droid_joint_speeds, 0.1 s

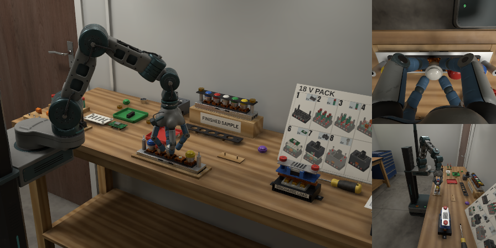R joints 83 -34 17 110 0 52 -93, 319 -436 70, 0 0 -100, 71 70 0, 37, tips 0 -28 157, 27 0 157, 0 28 157, -28 0 157. Torso joints 588. Base. Camera -1007 -1400 875, 76 51 -40, 56 -83 0

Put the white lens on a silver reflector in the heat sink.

[0.00, 0.00, 0.00, 0.00, 0.00, 0.00, 0.00, 0.74, 0.000, 0.000, 0.000, 0.000, 0.000, 0.000, 0.000, 0.000, 0.000, 0.000, 0.000, 0.000, 0.000, 0.000, 0.000, 0.00]
